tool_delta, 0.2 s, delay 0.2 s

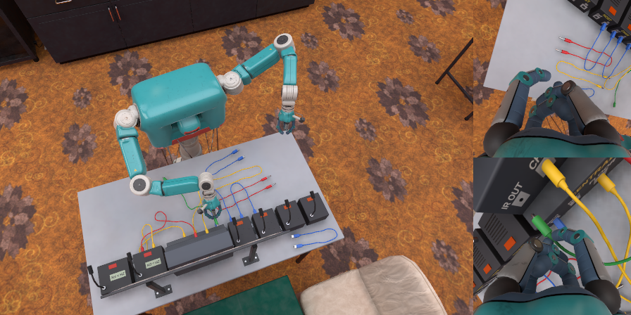R -88 1543 484, 16 85 -50, -26 53 81, 0, tips 0 18 96, 8 0 122, 0 -16 68, -7 0 121. L 258 1366 863, 1 91 -42, 0 -42 -91, 0, tips 0 -18 96, 12 0 123, 0 16 67, -12 0 123. Base. Camera 1659, 1 88 47, 100 -1 0

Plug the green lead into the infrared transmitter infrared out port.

R499483513498502503500t500505490i491500495m500500508r510500494 L500500500t500494489i500500500m500500508r500500500 B500500500
